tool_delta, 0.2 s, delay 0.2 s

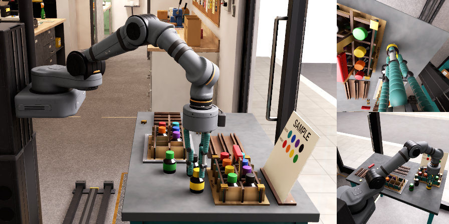R 97 551 1176, -1 100 0, -48 0 -88, 26. Base. Camera 620, 1 30 95, 100 -2 0

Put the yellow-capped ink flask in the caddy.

R454468436501501500496 B500500500
